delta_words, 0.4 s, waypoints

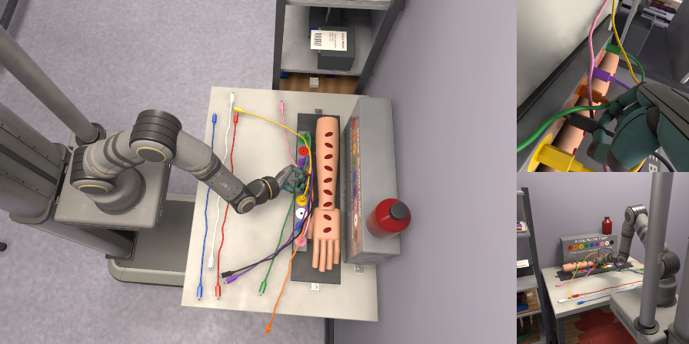R 132 1006 342, 87 46 -18, 24 -9 97, 0, tips 14 31 90, 16 46 91, 5 37 53. Base. Camera 1901, -1 94 35, 100 1 0

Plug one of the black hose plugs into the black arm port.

R down 2 tipaway 0t502511494i502490494m500500500 B500500500
